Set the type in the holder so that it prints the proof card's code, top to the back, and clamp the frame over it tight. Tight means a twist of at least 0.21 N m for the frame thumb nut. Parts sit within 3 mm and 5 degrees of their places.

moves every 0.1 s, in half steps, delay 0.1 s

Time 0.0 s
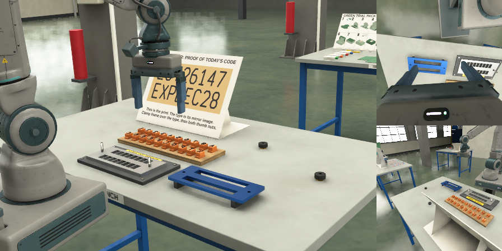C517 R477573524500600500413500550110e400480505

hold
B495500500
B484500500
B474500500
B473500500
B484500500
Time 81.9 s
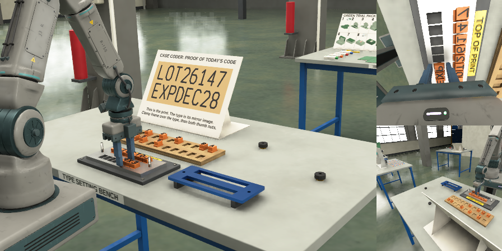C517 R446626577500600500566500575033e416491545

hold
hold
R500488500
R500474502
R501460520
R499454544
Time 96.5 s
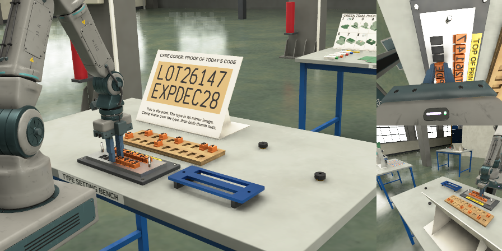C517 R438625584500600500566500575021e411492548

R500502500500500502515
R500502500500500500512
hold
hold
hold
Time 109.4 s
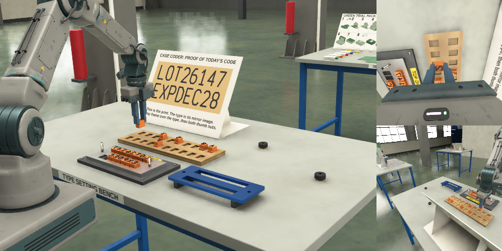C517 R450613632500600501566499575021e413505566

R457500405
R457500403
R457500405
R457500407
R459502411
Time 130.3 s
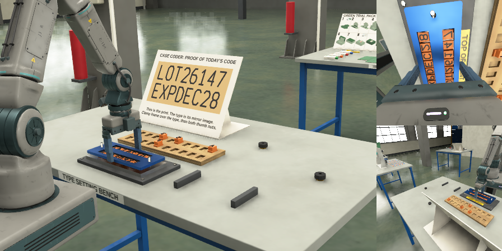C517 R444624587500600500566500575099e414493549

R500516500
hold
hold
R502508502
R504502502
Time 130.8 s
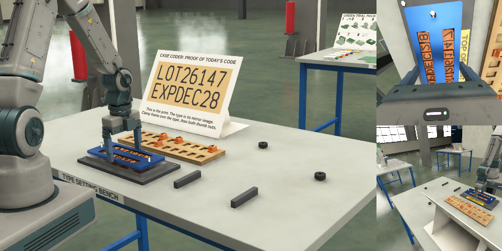C517 R444624587500600500566500575099e414493549

R504500504
R502500502502500500500
R500500500
R498500498
hold
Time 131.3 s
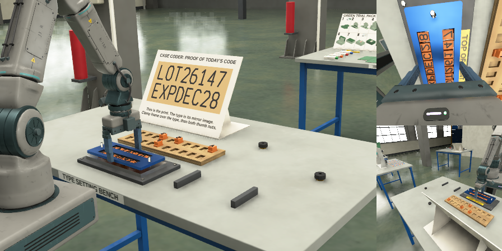C517 R444624587500600500566500575099e414493549

hold
R504498498
R506498500
hold
hold
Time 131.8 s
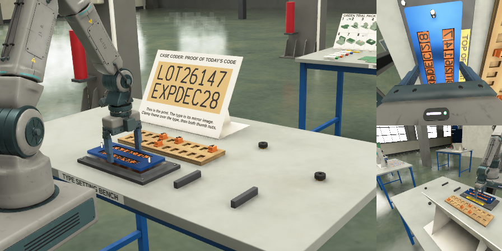C517 R444624587499600500566500575099e414493549

R500498502
R498498504
hold
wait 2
R502498500
R502504500
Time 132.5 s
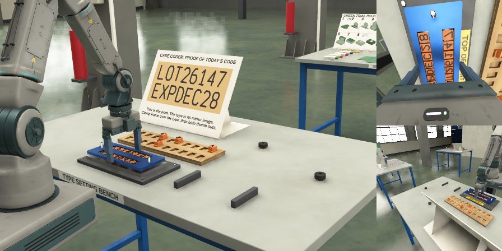C517 R444624587500600500566500575099e414493549

R502512500
hold
hold
hold
R502502500500500500514
hold
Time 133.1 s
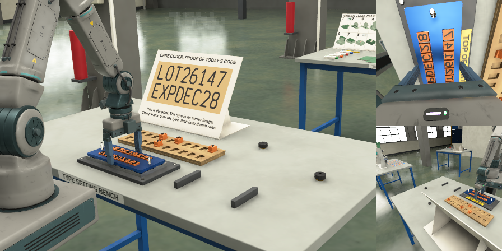C517 R444626587499600500566501575099e415494551

hold
hold
R498500500
hold
hold
hold
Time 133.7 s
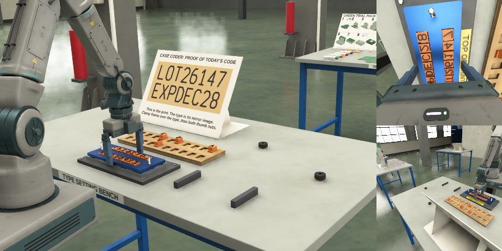C517 R444626587499600500566501575110e415494551

R500490500
R500478500
R500462500
R500452500
R500460500
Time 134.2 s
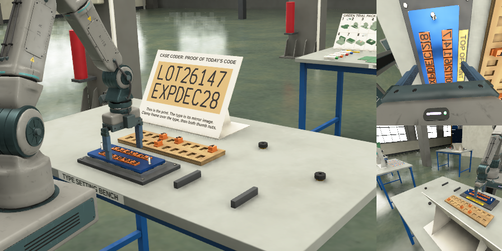C517 R444620587500600500566500575110e413492548

R500474500
R502488500
hold
R500500500
hold
B501500499
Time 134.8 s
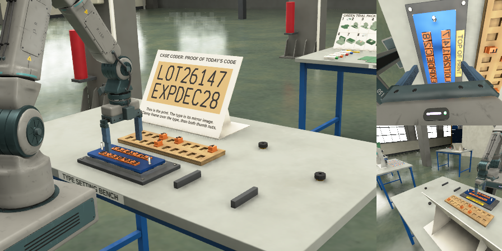C517 R444615587500600500566500575110e411489543

B510500493
B525500482
R502502504500500500500 B538499471
R504502504 B543499466
B538499471
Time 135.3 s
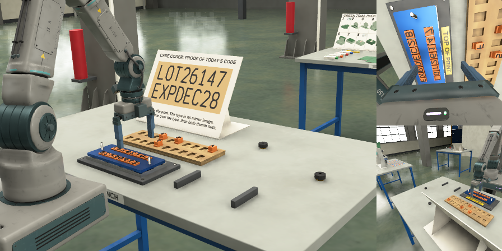C517 R456616594500600500570500571110e418489550

B524499482
hold
R496498496
hold
hold
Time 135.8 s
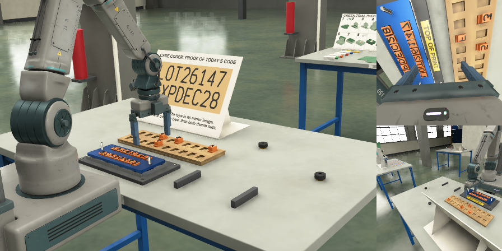C517 R465615597500600500574500568110e427489557

hold
hold
R506494500500484500500
R518488503500468500500
R540486507500454500500
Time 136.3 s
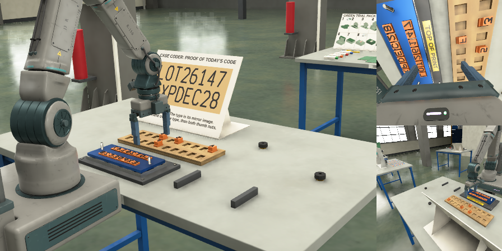C517 R465615598500600500568500573110e427489557

R560488510500444500500
R583494515500440500500
R595498517498440500500
R601500519498438500500
R603500519500438500460
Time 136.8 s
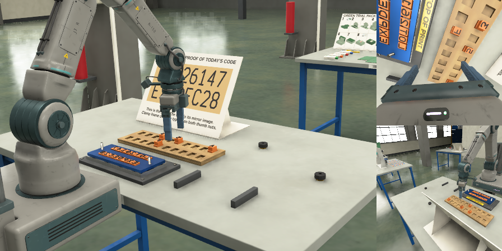C517 R485613601500600499522501597110e437492559

R603500517500440500460
R603502517500440500460
R601502519500438500480
R601500519500438500500
R601500519502438498500
